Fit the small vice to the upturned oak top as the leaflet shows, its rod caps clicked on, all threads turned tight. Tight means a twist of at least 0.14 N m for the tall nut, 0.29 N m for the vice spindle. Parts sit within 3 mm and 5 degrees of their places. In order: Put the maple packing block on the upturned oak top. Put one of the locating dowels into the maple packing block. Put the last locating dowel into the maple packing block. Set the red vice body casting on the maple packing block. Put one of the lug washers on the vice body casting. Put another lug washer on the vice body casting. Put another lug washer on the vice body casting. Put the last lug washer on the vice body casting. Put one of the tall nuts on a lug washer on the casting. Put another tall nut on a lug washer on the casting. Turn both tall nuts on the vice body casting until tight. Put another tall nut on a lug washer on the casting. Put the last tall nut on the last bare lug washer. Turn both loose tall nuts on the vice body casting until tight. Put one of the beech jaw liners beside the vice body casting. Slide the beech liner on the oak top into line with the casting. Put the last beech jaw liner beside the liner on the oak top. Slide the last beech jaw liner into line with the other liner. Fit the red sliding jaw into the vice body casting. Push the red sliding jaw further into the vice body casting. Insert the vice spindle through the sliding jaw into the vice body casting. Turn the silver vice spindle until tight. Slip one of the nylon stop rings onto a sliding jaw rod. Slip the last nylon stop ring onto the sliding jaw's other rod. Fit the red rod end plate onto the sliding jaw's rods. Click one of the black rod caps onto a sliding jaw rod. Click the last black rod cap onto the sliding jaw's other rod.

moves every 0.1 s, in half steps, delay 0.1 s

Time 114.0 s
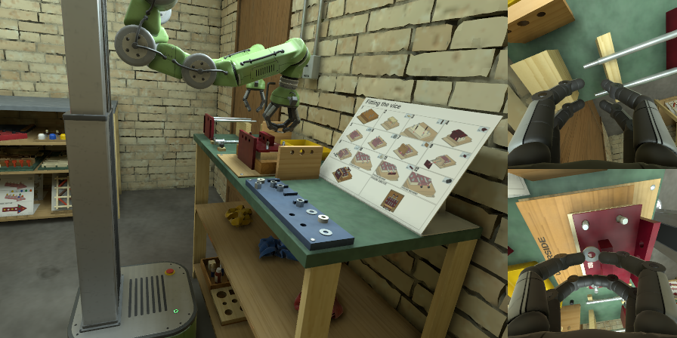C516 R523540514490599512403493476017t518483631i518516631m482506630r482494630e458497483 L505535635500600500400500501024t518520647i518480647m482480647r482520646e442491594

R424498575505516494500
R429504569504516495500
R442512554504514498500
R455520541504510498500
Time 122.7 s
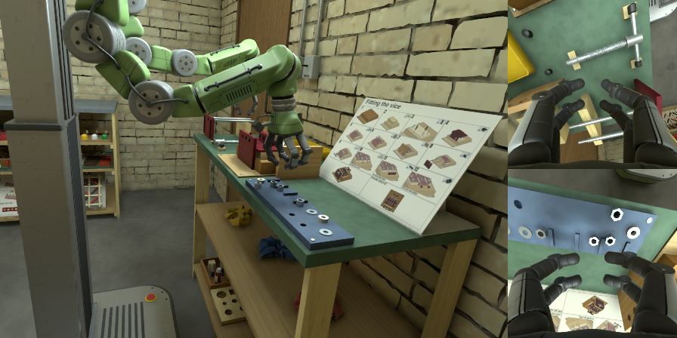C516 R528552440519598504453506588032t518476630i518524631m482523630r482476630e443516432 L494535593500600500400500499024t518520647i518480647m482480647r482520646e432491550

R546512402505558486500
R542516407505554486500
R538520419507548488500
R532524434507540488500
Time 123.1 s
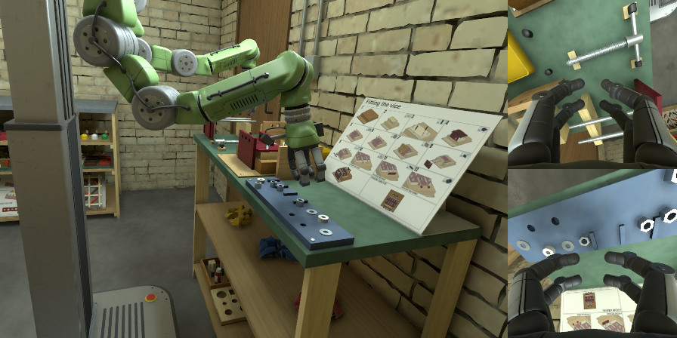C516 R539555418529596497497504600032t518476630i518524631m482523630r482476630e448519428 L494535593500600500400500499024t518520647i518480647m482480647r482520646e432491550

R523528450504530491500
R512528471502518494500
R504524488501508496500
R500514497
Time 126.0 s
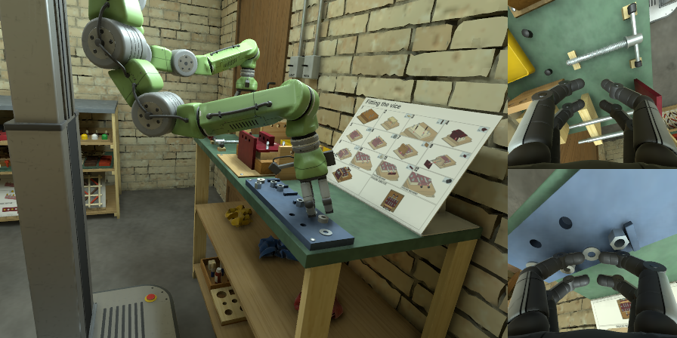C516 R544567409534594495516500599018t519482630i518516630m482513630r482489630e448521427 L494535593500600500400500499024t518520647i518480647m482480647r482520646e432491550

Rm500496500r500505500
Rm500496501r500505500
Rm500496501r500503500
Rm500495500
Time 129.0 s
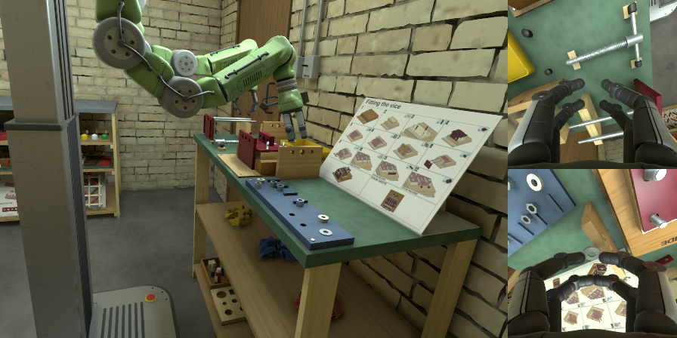C516 R537539477533594494517501599017t519484631i518516631m482507630r482496630e455512446 L494535593500600500400500499024t518520647i518480647m482480647r482520646e432491550

R487502585
R490512567
R492518544
R496522522
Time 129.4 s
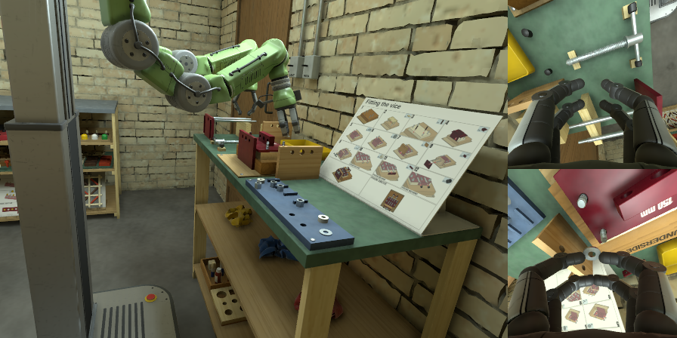C516 R535540495533594493517501599017t519484631i518516631m482507630r482496630e458510455 L494535593500600500400500499024t518520647i518480647m482480647r482520646e432491550

R497518508
R497508500
hold
hold
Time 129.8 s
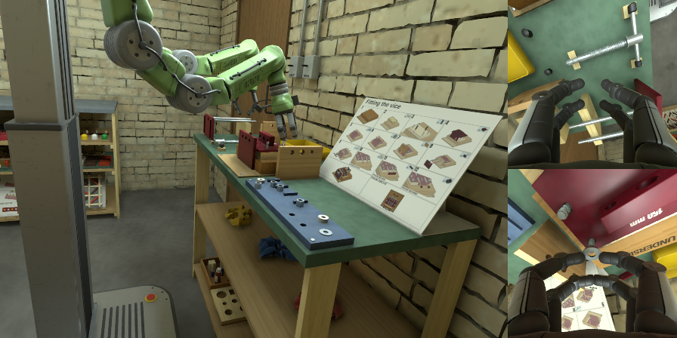C516 R535544499533594494517500599017t519484631i518516631m482507630r482496630e458511456 L494535593500600500400500499024t518520647i518480647m482480647r482520646e432491550

hold
hold
R501498496
hold
hold
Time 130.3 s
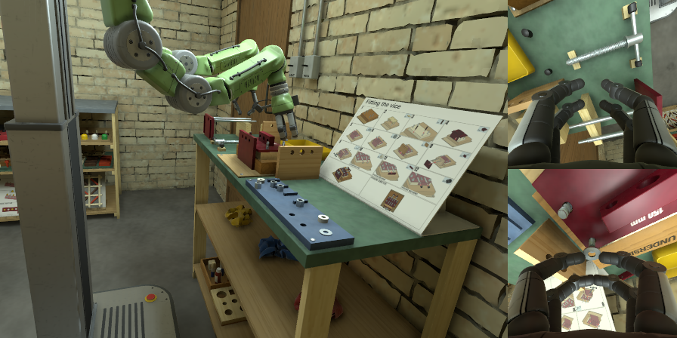C516 R535544499533594494517500599017t519484631i518516631m482507630r482496630e458511456 L494535593500600500400500499024t518520647i518480647m482480647r482520646e432491550

hold
R497502498498500499500
R498504499497500498500
hold
hold
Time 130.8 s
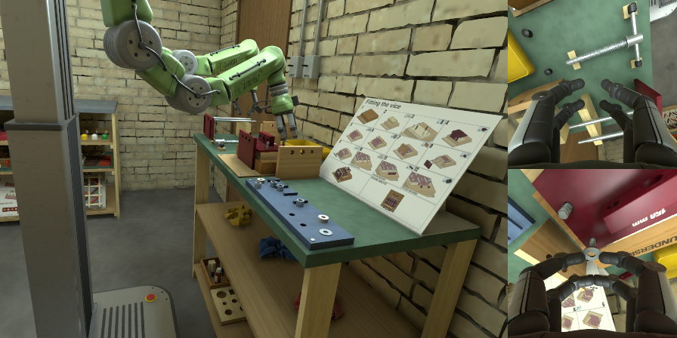C516 R535545498534594493517501599017t519484631i518516631m482507630r482496630e458511456 L494535593500600500400500499024t518520647i518480647m482480647r482520646e432491550

hold
Rt500507496i500491496
hold
hold
R497500498498500499500
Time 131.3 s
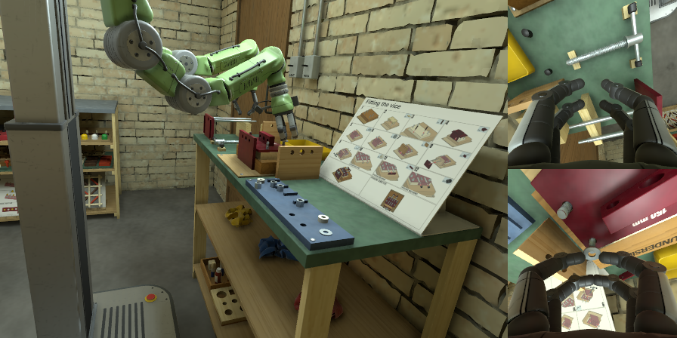C516 R535545499534594493517501599017t519484631i518517631m482507630r482496630e458511456 L494535593500600500400500499024t518520647i518480647m482480647r482520646e432491550

hold
R498506499
R498512499
R498518499
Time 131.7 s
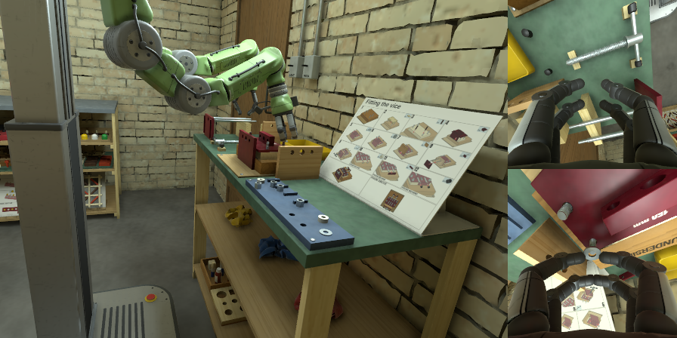C516 R535545499534594492517502599017t519484631i518517631m482507630r482496630e457511456 L494535593500600500400500499024t518520647i518480647m482480647r482520646e432491550

R498520499
R500520497
R498518496
R498510496
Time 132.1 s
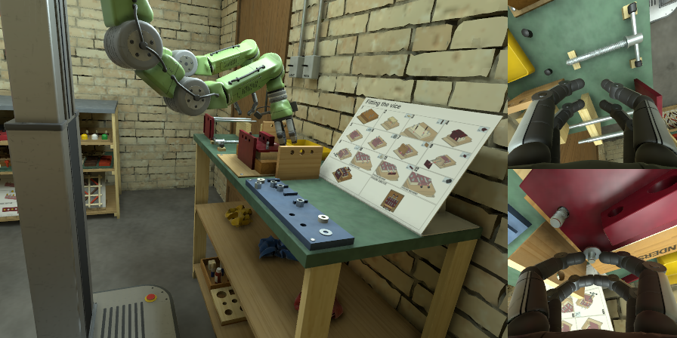C516 R535550499534594492517502599017t519484631i518517631m482507630r482496630e457513455 L494535593500600500400500499024t518520647i518480647m482480647r482520646e432491550

hold
hold
R498500499
hold
R498502499
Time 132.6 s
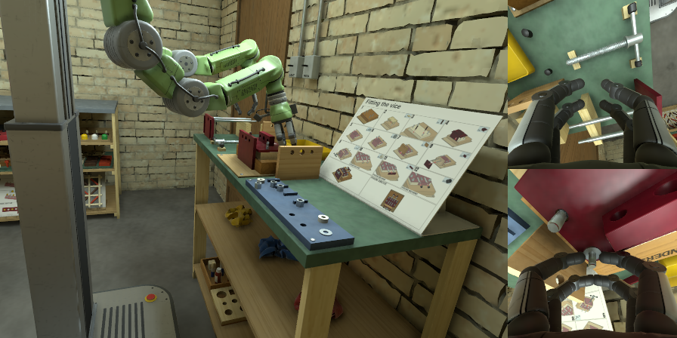C516 R535551499534594492517502599017t519484631i518517631m482507630r482496630e456513455 L494535593500600500400500499024t518520647i518480647m482480647r482520646e432491550

hold
hold
Rt500505498i500493497m500494497r500506497
Rt500502499i500497499m500498499r500502499
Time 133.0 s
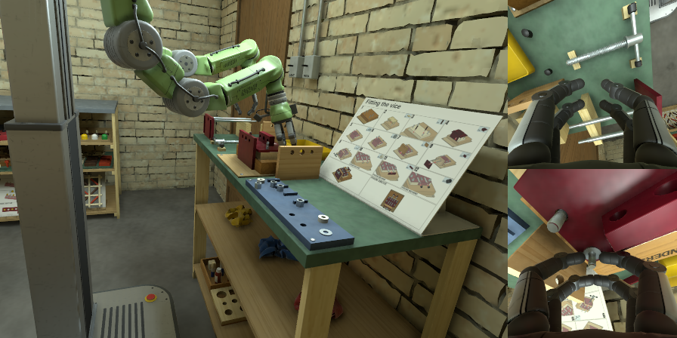C516 R535551499534594492517502599017t519484631i518517631m482507630r482496630e456513455 L494535593500600500400500499024t518520647i518480647m482480647r482520646e432491550

Rt500499500i500501500m500501500r500499500
hold
Rt500498500i500503500m500502500r500498500
R498498499t500497500i500504501m500502500r500498500
R497480498t500493500i500508501m500507500r500493500
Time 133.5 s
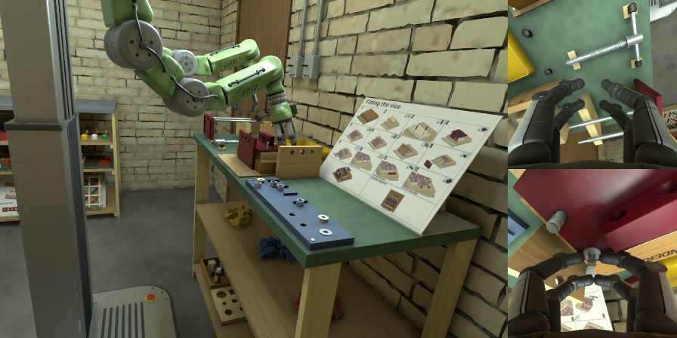C516 R535551499534594492517502599018t519483630i518517630m482509631r482494631e456513455 L494535593500600500400500499024t518520647i518480647m482480647r482520646e432491550

R498460496t500489500i500513501m500514500r500483500
R500452483500502500500t500494500i500508500
R505458464502506501500t500499500i500502500
R507472433503510502500t500503500i500497499
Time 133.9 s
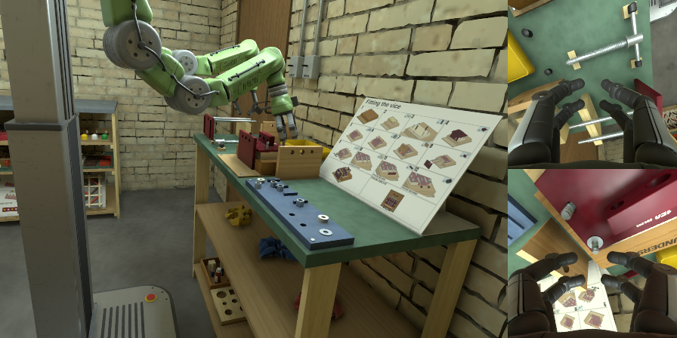C516 R535543495534594492518502598038t519474631i518528631m482522631r482478631e457511455 L494535593500600500400500499024t518520647i518480647m482480647r482520646e432491550

R510484403504514505500i500496500
R511496388504516505500
R512504384504518505500i500498500
R512510384502518504500
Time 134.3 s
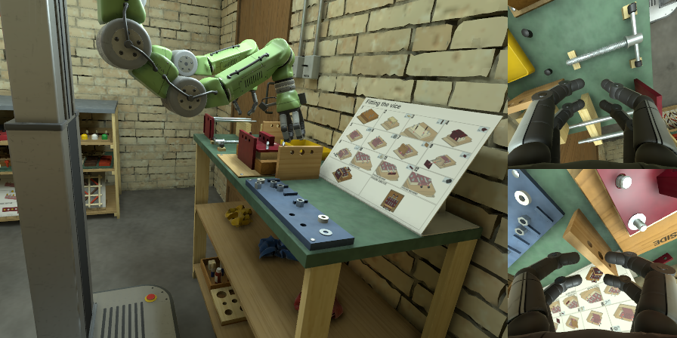C516 R537542474530595492529499596032t519476631i518524631m482523631r482477631e456513446 L494535593500600500400500499024t518520647i518480647m482480647r482520646e432491550

R512512384502518504500
R510516386502518504500
R509518387502518504500
R511518388501518506500
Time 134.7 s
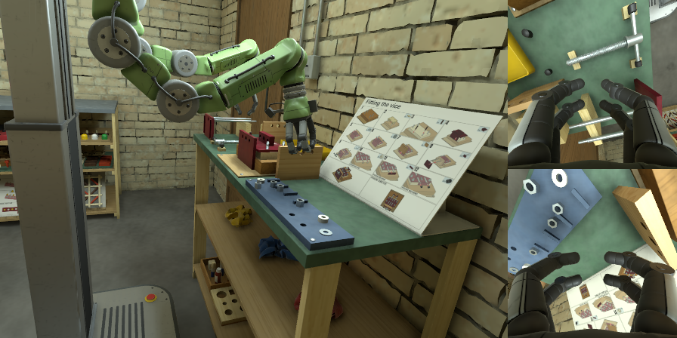C516 R539544453526596491539498592031t519476631i518524631m482523631r482477631e454514439 L494535593500600500400500499024t518520647i518480647m482480647r482520646e432491550

R510518386501520506500
R509518387502520504500
R509518387502518504500
R509516387502518504500
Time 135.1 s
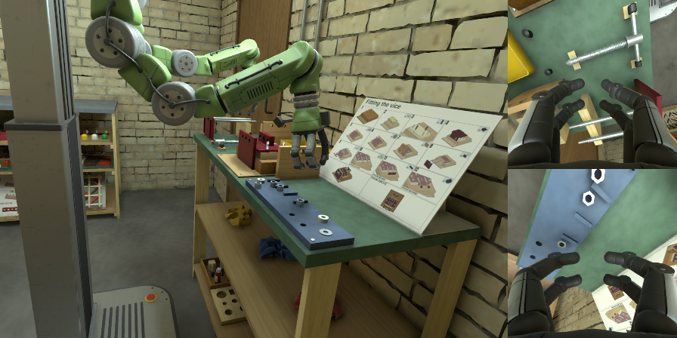C516 R541549426521597490553497585031t519476631i518524631m482523631r482477631e456515431 L494535593500600500400500499024t518520647i518480647m482480647r482520646e432491550

R508518386501520506500
R509518387499520504500
R510520390499520504500
R509522394500518503500
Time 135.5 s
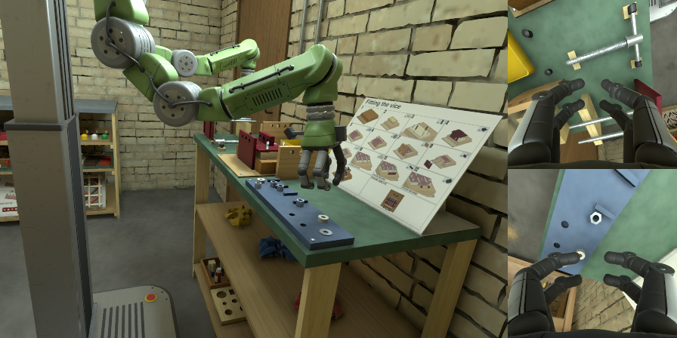C516 R543553402515598489565499576031t519476631i518524631m482523631r482477631e461514424 L494535593500600500400500499024t518520647i518480647m482480647r482520646e432491550

R507526403500516503500
R504530421499514502500
R503530442499510502500
R501530466500506500500
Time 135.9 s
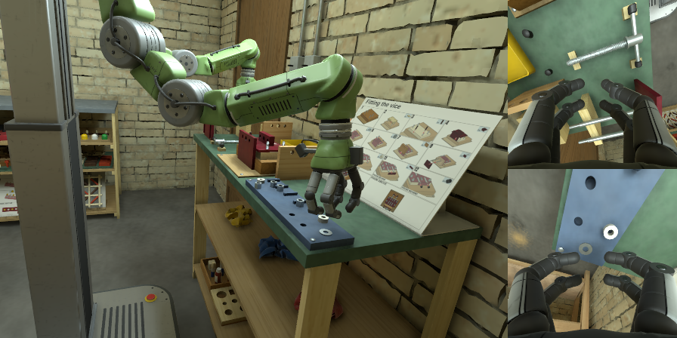C516 R545560384512599488572500569031t519476631i518524631m482523631r482477631e466513417 L495535592500600500400500499024t518520647i518480647m482480647r482520646e432491550

R499524484
R498514496498502499500
hold
hold
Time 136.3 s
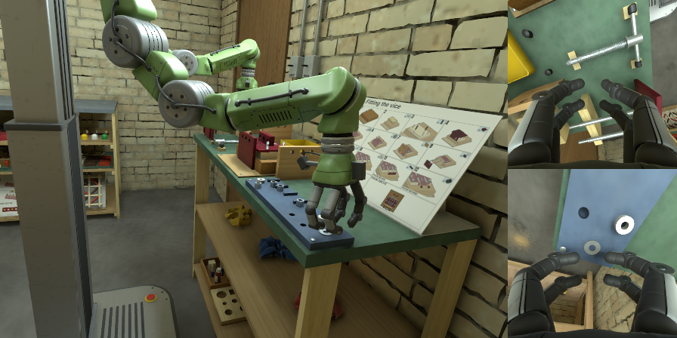C516 R545564382512599488573500568031t519476631i518524631m482523631r482477631e466513416 L495535593500600500400500499024t518520647i518480647m482480647r482520646e432491550

hold
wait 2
R497496500
hold
hold
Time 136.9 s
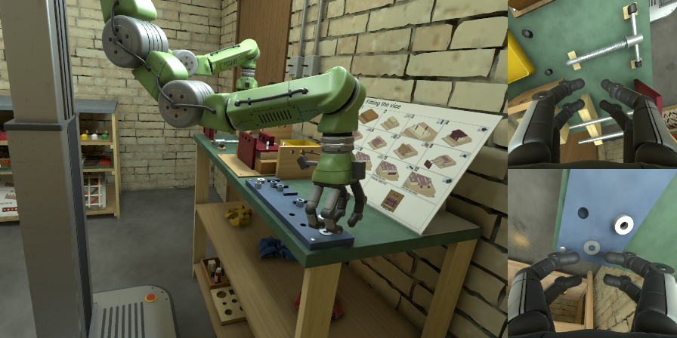C516 R545563382512599488573500568031t519476631i518524631m482523631r482477631e466513416 L495535593500600500400500499024t518520647i518480647m482480647r482520646e432491550

hold
R496510502
R496520502
R496522502
R497516500
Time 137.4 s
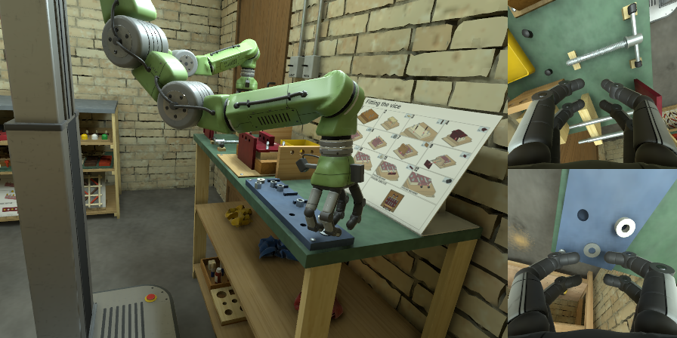C516 R545566383512599488573500568031t519476631i518524631m482523631r482477631e465514417 L494535593500600500400500499024t518520647i518480647m482480647r482520646e432491550

hold
hold
hold
Rt500505500i500495500m500495500r500505500
hold
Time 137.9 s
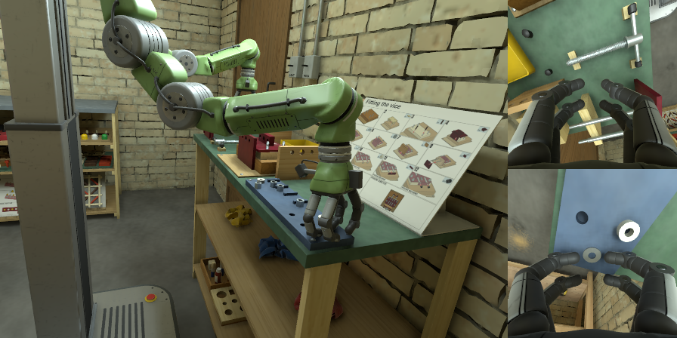C516 R545568383512599488573500568031t519476631i518523631m482523631r482477631e465515417 L495535593500600500400500499024t518520647i518480647m482480647r482520646e432491550

Ri500495500m500495500r500505500
Rt500503500i500495500m500495500r500505500
Ri500495500m500495500r500505500
Rt500502500i500495500m500495500r500505500
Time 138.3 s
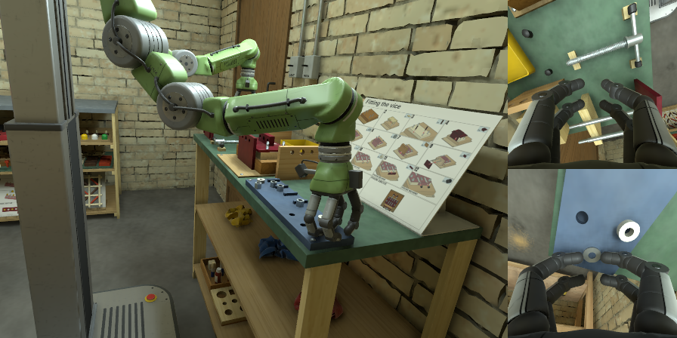C516 R545568383512599488573500568021t519482631i518518631m482518631r482482631e465515417 L495535593500600500400500499024t518520647i518480647m482480647r482520646e432491550

Rt500498500i500499500m500495500r500505500
Rm500495500r500505500
Rm500495500r500505500
Ri500501500m500495500r500505500
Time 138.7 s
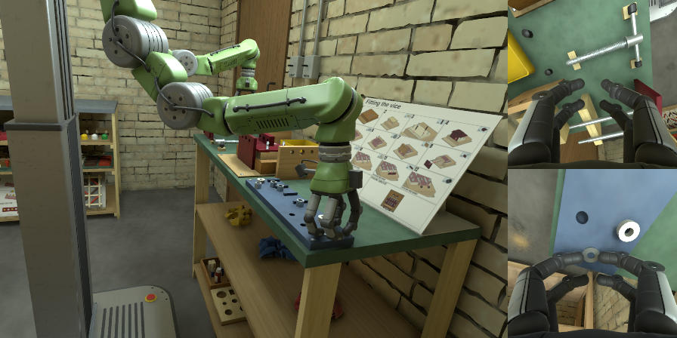C516 R545568383512599488573500568019t519481631i518515631m482512631r482488631e465515417 L494535593500600500400500499024t518520647i518480647m482480647r482520646e432491550

Rm500495500r500505500
Rm500495500r500505500
Rt500504499i500496498m500498498r500502498
Rt500507498i500492497m500495496r500505496
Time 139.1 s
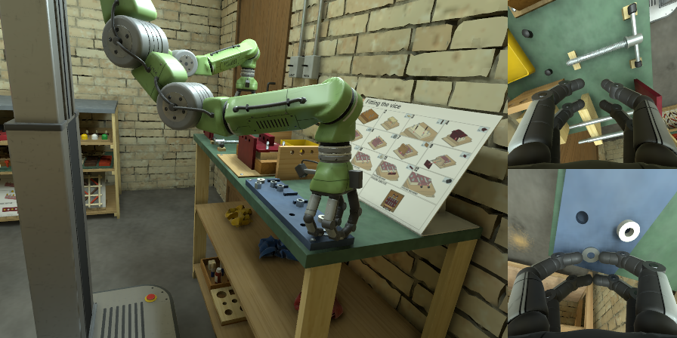C516 R545568383512599488573500568020t519480631i518516631m482507631r482493631e465515417 L495535593500600500400500499024t518520647i518480647m482480647r482520646e432491550

Rt500507500i500495500m500497499r500503499
R499500502t500503499i500498499m500498499r500502499
Rt499505498i500494497m500495498r500505498
Rt499506496i500490494m500492495r500508495
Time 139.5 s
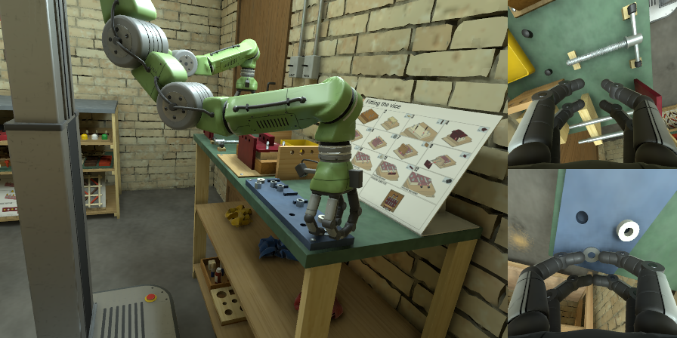C516 R545568383512599488573500568017t519483631i518516632m482506631r482494631e465514417 L494535593500600500400500499024t518520647i518480647m482480647r482520646e432491550

Rr500509495
Rr500508495
hold
hold
R497484500
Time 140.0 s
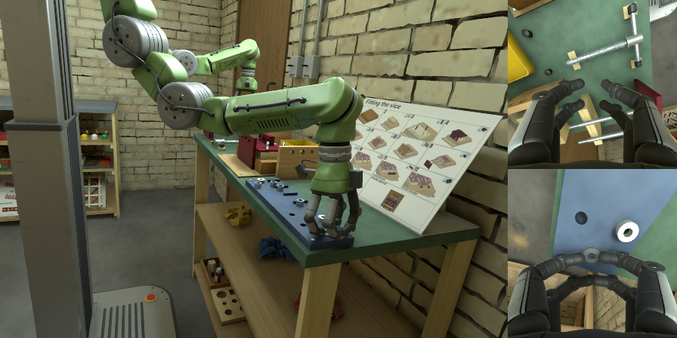C516 R545568383512599488573500568017t518483631i518516631m482506630r482494630e465514417 L494535593500600500400500499024t518520647i518480647m482480647r482520646e432491550

R495466506
R491454526
R486454549500502500500
R479458574
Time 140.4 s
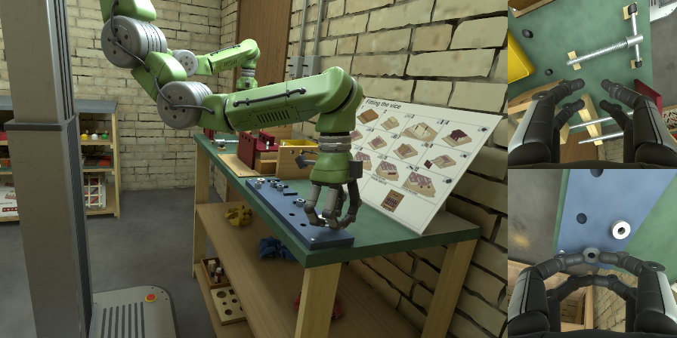C516 R544562385512598488573500568017t518483631i518516631m482506630r482494630e464514418 L495535592500600500400500499024t518520647i518480647m482480647r482520646e432491550

R476462592499504502500
R473468600500504503500
R474472602502504501500
R474476602502504501500
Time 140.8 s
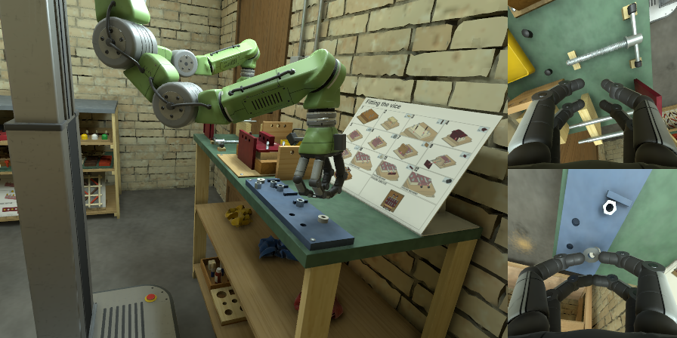C516 R539554405512598487575500566017t518483631i518516631m482506630r482494630e458515426 L494535593500600500400500499024t518520647i518480647m482480647r482520646e432491550

R472476604502504501500
R471476603502504501500
R474476602502504501500
R474478602502504501500
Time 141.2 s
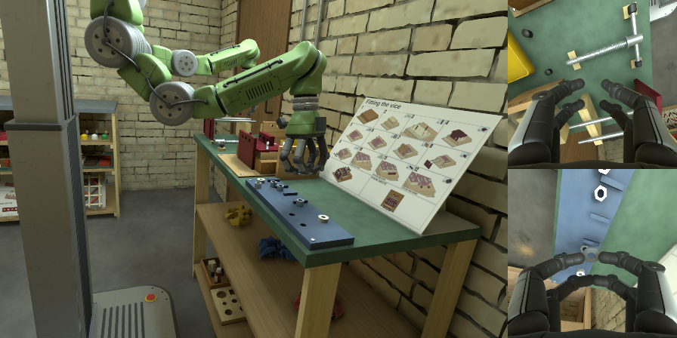C516 R534549424511598487576500564017t518483631i518516631m482506630r482494630e455515431 L494535593500600500400500499024t518520647i518480647m482480647r482520646e432491550

R474478602502504501500i499490494
R472478601502504501500i499490494
R474478602502504501500i499490494
R474478602502504501500i498490495
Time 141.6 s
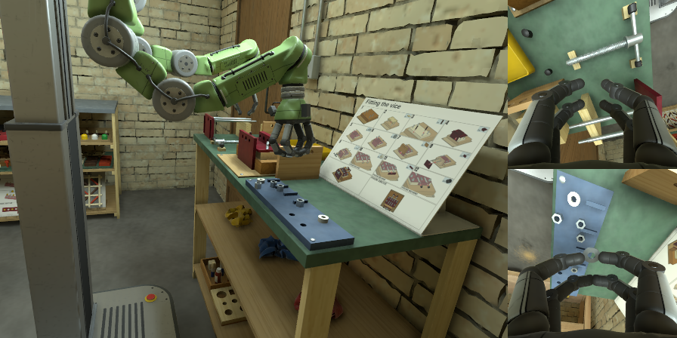C516 R529545446511598486578500562017t518483631i518516631m482506630r482494630e454513437 L494535593500600500400500499024t518520647i518480647m482480647r482520646e432491550

R472480601502504501500t501507496i498490495
R472484601i498490495
R473486600503504500500i498491495
R475492594i498490495
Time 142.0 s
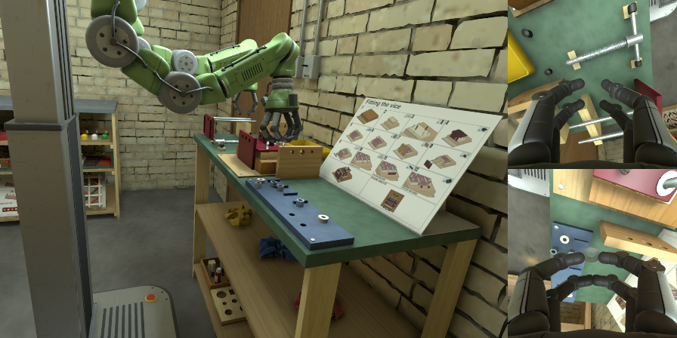C516 R523540471510598486580500560017t519483631i518516631m482506630r482494630e455508446 L494535593500600500400500499024t518520647i518480647m482480647r482520646e432491550

R475498586502502501500i498490495
R480508570502502501500i498490495
R485516554i498490495
R490520530i498490495
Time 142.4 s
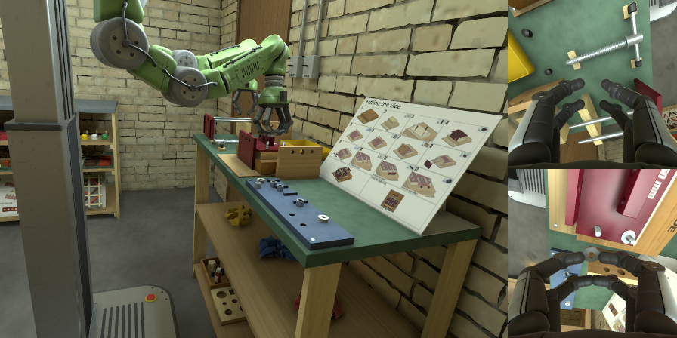C516 R519541487510599486581501558017t519483631i518516631m482506630r482494630e456507452 L494535593500600500400500499024t518520647i518480647m482480647r482520646e432491550

R495520514i498490495
R498512503503502500500i498490495
R498504499i498490495
Ri498490495
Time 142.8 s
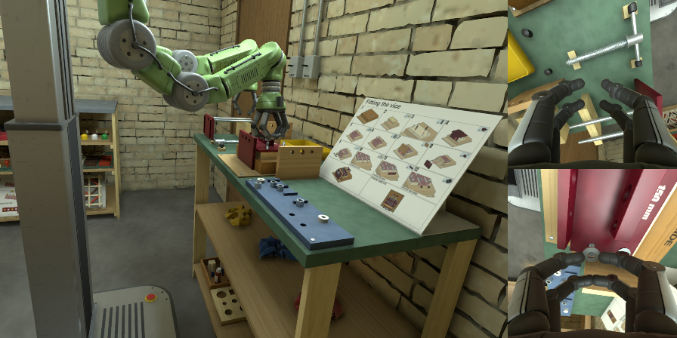C516 R518545492509599487582500558017t519483631i518516631m482506630r482494630e456510454 L494535593500600500400500499024t518520647i518480647m482480647r482520646e432491550

Ri498490495
Ri498490495
Ri498490495
Ri498490495
Ri498490495
R498498496i498490495
Ri498491495
R498500496i498491495
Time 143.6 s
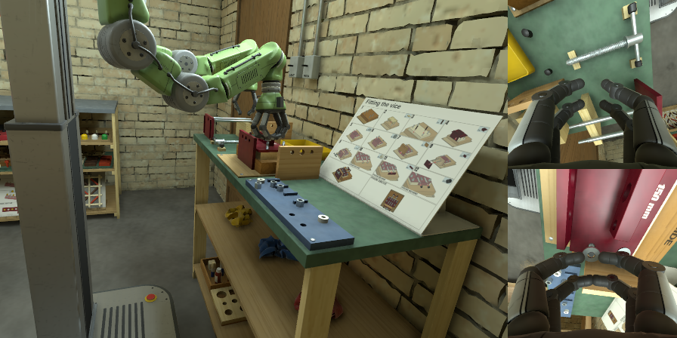C516 R518545491509599487582500557017t519483631i518516631m482506630r482494630e456510454 L494535593500600500400500499024t518520647i518480647m482480647r482520646e432491550

Ri498490495
R500498497i498490495
Ri498490495
R500498497496500499500i498490495
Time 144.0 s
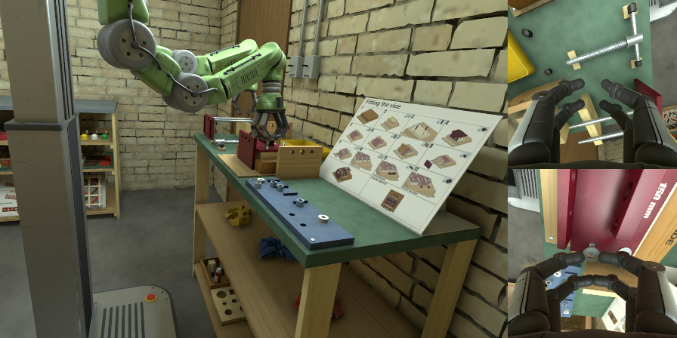C516 R518545491509599487582500557017t519483631i518516631m482506630r482494630e456510454 L494535593500600500400500499024t518520647i518480647m482480647r482520646e432491550

R501502496488498499500i498490495
R501502496488498499500i498490495
R500498497494500498500i498490495
Ri498490495
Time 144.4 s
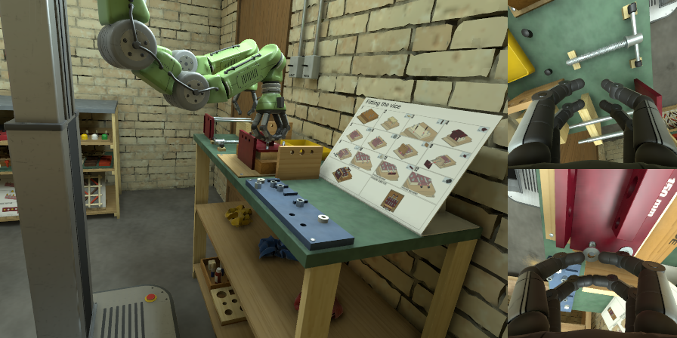C516 R519545490510598481581503558017t519483631i518516631m482506630r482494630e457509455 L494535593500600500400500499024t518520647i518480647m482480647r482520646e432491550

R500498497i498490495
Ri498490495
Ri498490495
Ri498490495
Ri498490495
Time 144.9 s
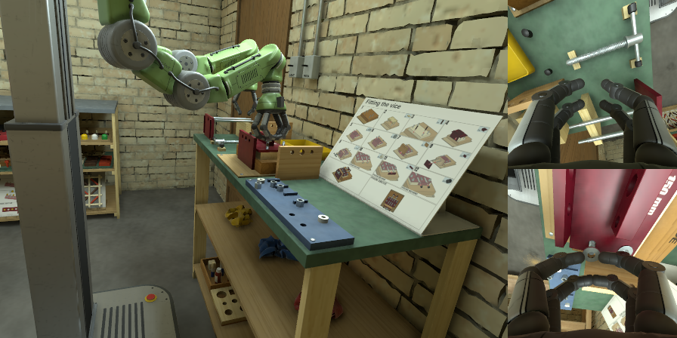C516 R519545490510598481582503558017t519483631i518516631m482506630r482494630e457509455 L494535593500600500400500499024t518520647i518480647m482480647r482520646e432491550

Ri498490495
Ri498490495
R497500500i498490495
R497502500i498490495e500496503
R498508499i498490495e500498500
R497514498i498490495e498504499
R498520496i498490495e498508499
